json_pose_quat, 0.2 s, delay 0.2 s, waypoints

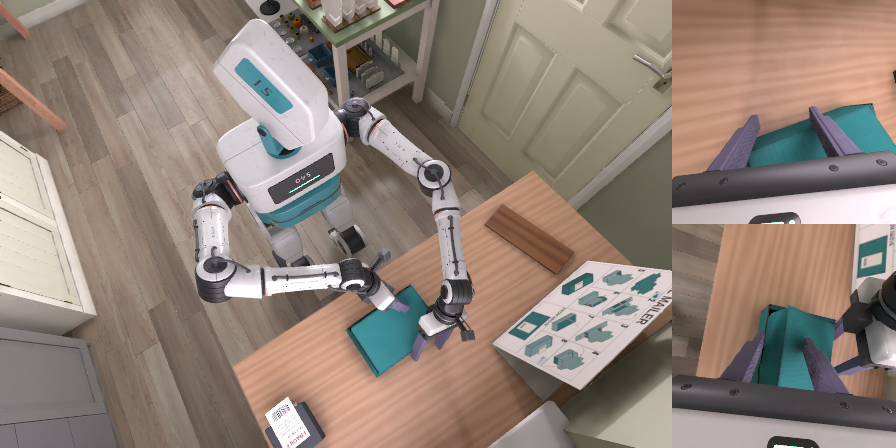R 536 55 902, 29 38 -88, 95 2 32, 62. L 692 52 836, 27 -41 -87, -12 -91 39, 80. Base. Camera 682 -133 1954, -39 14 -91, 53 84 -9
{"right": {"position": [0.536, 0.055, 0.902], "rotation": [0.022, -0.656, -0.714, -0.244], "gripper": 0.062}, "left": {"position": [0.692, 0.052, 0.836], "rotation": [0.205, 0.967, -0.032, 0.146], "gripper": 0.080}, "base": [0.000, 0.000, 0.000]}

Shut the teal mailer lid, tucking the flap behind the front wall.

{"right": {"position": [0.528, 0.056, 0.882], "rotation": [0.099, -0.678, -0.708, -0.171]}}
